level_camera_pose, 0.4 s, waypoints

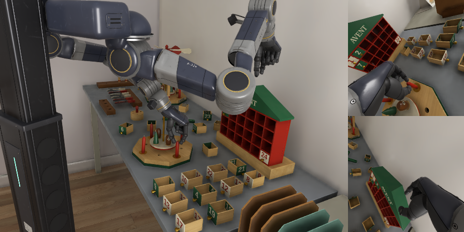R 309 196 951, 0 100 0, 57 0 82, 22, tips 15 21 124, 15 73 126, 7 43 74, -10 40 66, -21 39 59. L 30 472 939, 0 100 0, -100 0 9, 4, tips 14 -34 124, 16 -61 125, 7 -45 63, -10 -42 56, -22 -42 51. Base. Camera 568, 1 37 93, 100 -4 0
R577549488500600500557500582022t500500500i500500500m500500500r500500500l500500500 L507618485500600500400500509004t500500500i500500500m500500500r500500500l500500500 B500500500

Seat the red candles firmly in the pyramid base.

Ri501500499 L507613485500600500400500509012t501507500i499495500m500503507r500501506l500502504
